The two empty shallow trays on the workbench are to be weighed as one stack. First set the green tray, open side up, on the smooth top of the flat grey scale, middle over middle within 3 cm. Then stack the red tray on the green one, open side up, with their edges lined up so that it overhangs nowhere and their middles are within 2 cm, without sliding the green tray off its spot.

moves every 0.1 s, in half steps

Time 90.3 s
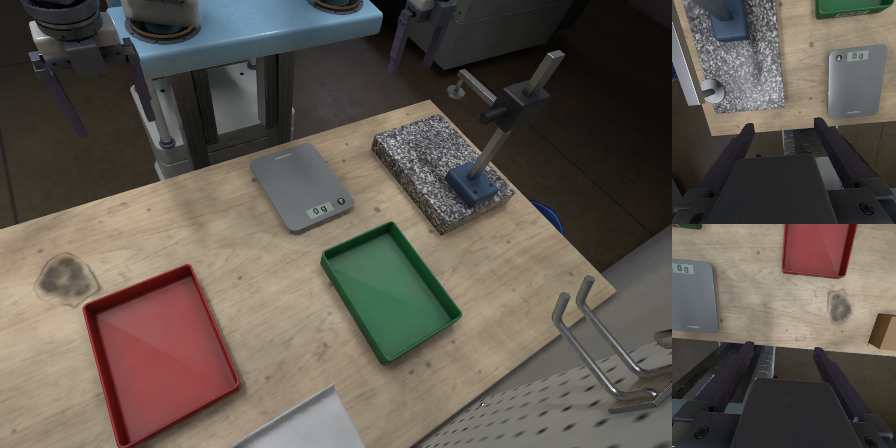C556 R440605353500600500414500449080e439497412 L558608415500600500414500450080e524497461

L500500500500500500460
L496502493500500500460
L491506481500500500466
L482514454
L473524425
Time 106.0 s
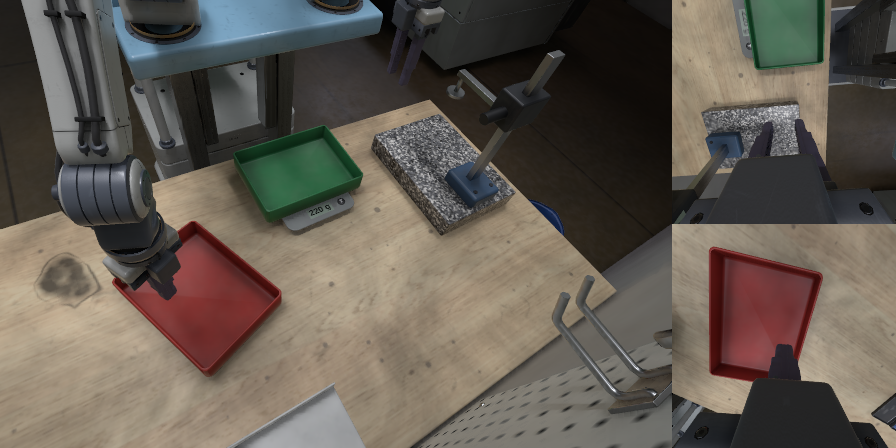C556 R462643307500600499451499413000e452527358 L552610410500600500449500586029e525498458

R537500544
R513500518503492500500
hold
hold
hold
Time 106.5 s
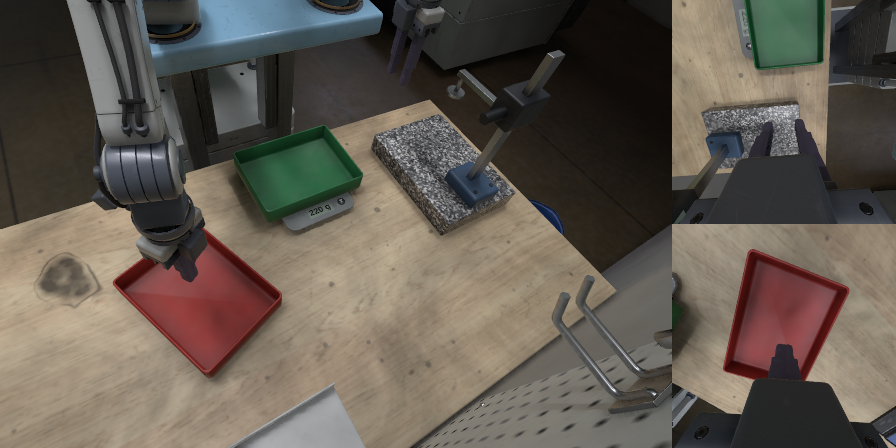C556 R467643313500600500459500409000e455525361 L552610410500600500449500586029e525498458

R493506493500504500528
R484516482500510500500
R466534463500518500500
R452550447500526500500
R442562436500530500500
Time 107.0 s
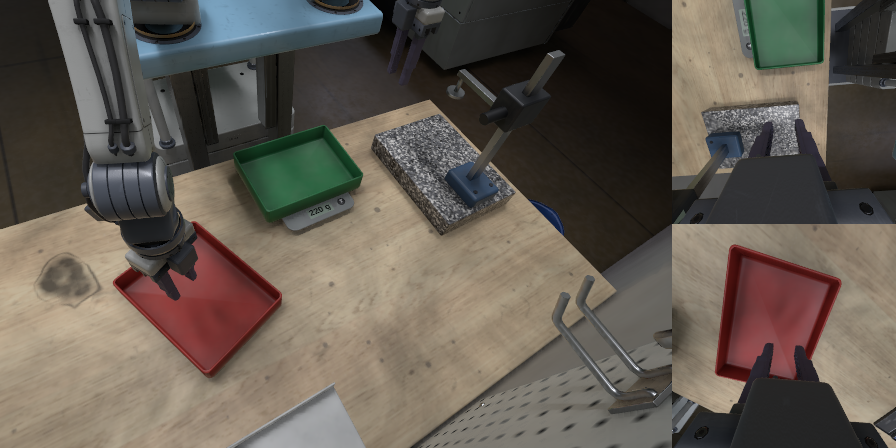C556 R463647308500600500452500412028e453530357 L552610410500600500449500586029e525498458

R441568435500530500500
R450570445499526499500
R464570460497518500500
R479568476
R489564488499506501500
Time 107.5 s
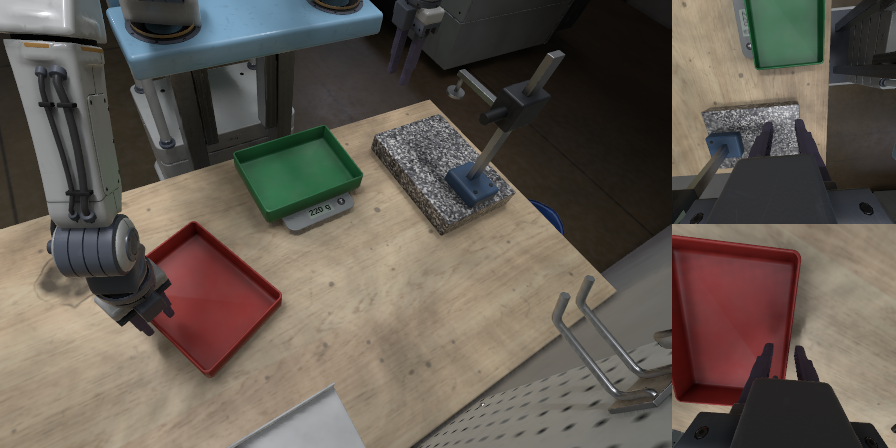C556 R454661298500600500439500421028e448543348 L552610410500600500449500586029e525498458

R496554496
R499540499
R500524500
hold
hold
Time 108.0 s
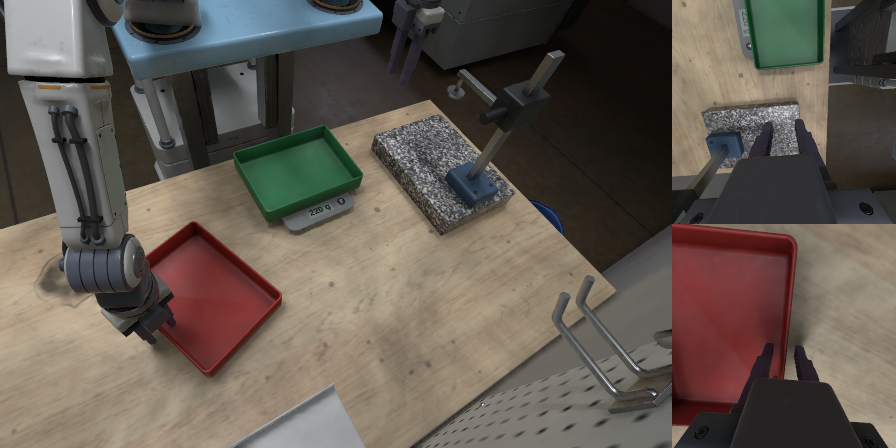C556 R453668298500600500438500422028e448549345 L552610410500600500449500586029e525498458

hold
hold
R500500500500500500472
hold
hold
hold
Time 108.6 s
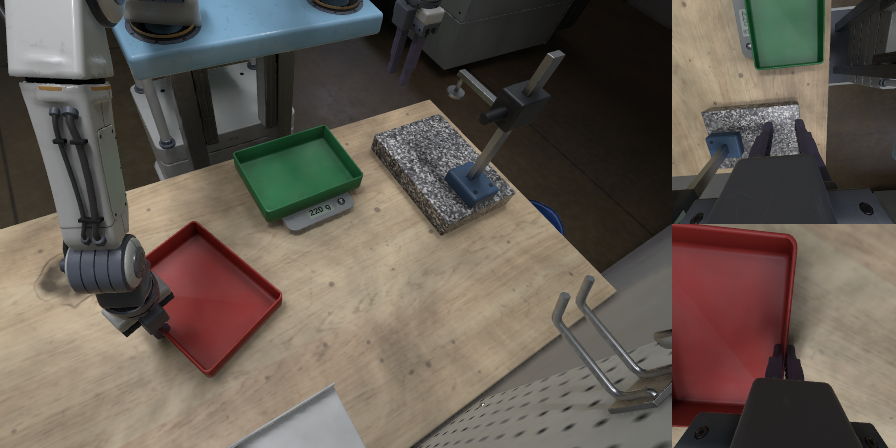C556 R453668298500600500438500422003e448549345 L552610410500600500449500586029e525498458

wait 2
R500492500
R500480500
R503454503500496500500
R508424509501490499500
R521400524501480499500
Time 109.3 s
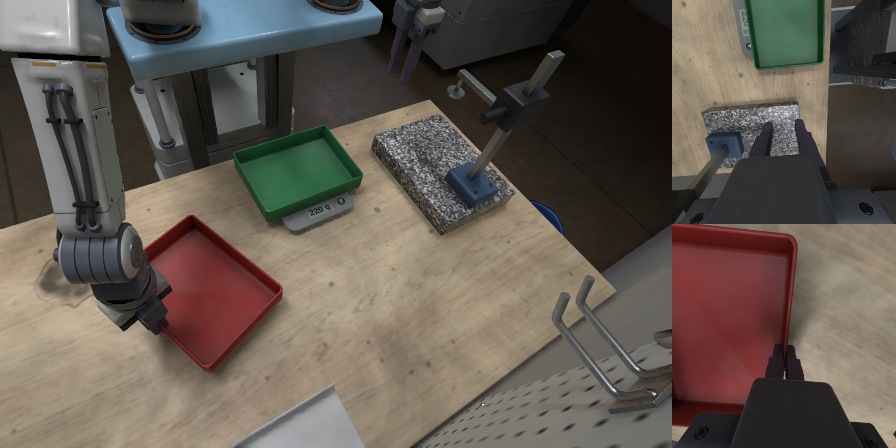C556 R454661298500600499440499420004e448545347 L552610410500600500449500586029e525498458

R540392544501470499500
R559400568501460499500
R575420586501456499500
R587444599503454500500
R594464607503454500500
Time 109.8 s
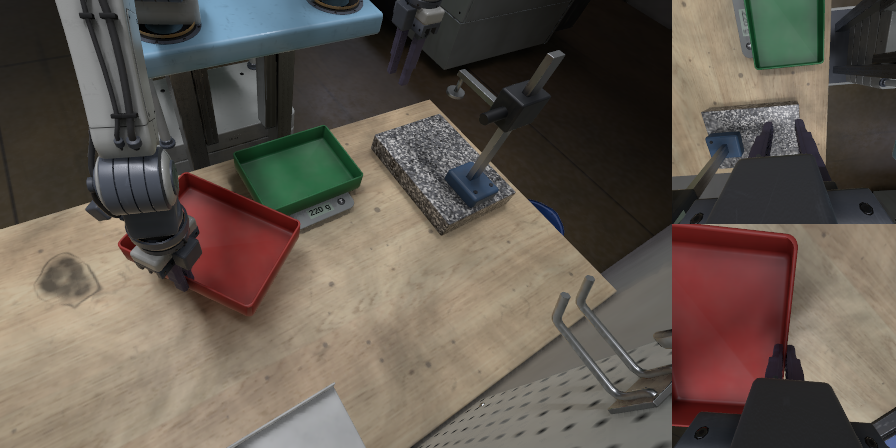C556 R467645312500600499464499407004e454527359 L552610410500600500449500586029e525498458

R595480611503452500500
R596488612501452499500
R596494612501452499500
R596498612501452499500
R598498614503452500500
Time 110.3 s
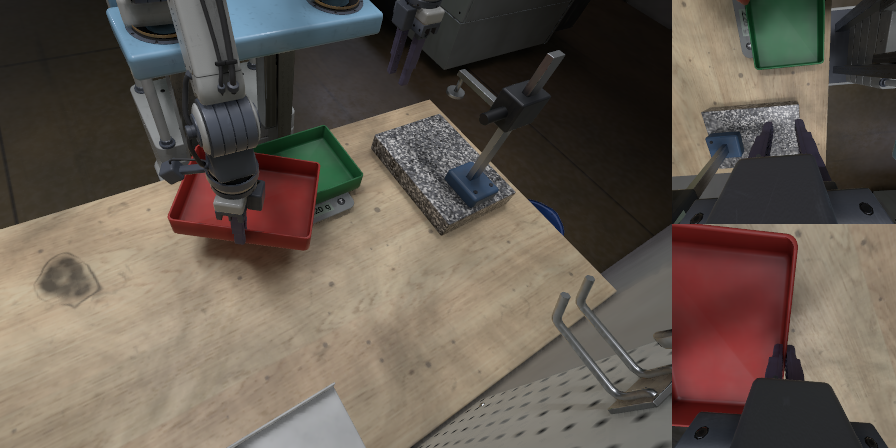C556 R486643334500600499495499400004e465520371 L552610410500600500449500586029e525498458

R598498614503452500500
R598500614503452500500
R596500612501452499500
R597502610501452499500
R594504607503454500500
